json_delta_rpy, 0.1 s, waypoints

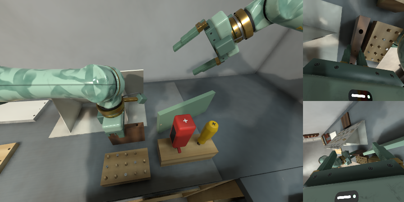R 520 -180 293, 28 68 -68, -1 -71 -71, 110. L 417 62 95, 0 0 -100, -100 0 0, 18. Base. Head -9 45. Camera 204 -13 447, 70 -11 -71, -16 -99 0

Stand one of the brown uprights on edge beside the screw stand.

{"right": {"position": {"x": 0.2, "y": 0.9, "z": 0.0}, "rotation": {"roll": -0.1, "pitch": 0.0, "yaw": 0.4}}, "left": {"position": {"x": 0.9, "y": 0.0, "z": -6.7}, "rotation": {"roll": -0.2, "pitch": -0.1, "yaw": 0.7}, "grip": 0.00}, "base": {"forward": 0.1, "left": 0.1, "turn_left": 0.0}}
